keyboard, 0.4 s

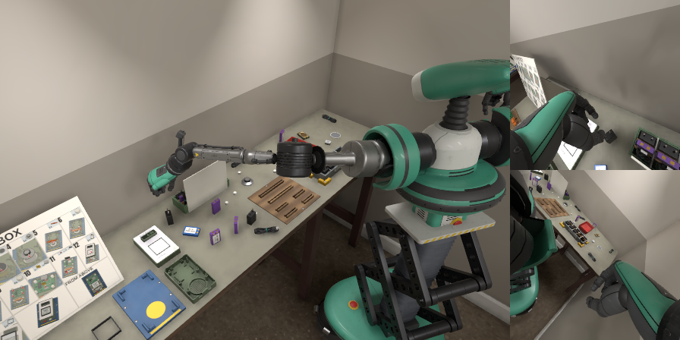R 863 642 1149, 0 100 1, -87 0 49, 3, tips 15 34 124, 16 60 125, 6 43 74, -10 40 66, -22 39 60. L -316 803 911, -4 97 25, 98 -1 19, 14, tips 15 -27 125, 16 -67 126, 6 -43 74, -10 -40 66, -21 -39 59. Base. Camera 964, 0 62 78, 100 0 0

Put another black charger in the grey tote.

R> x1 L> a1 f63 w2 i1 q9
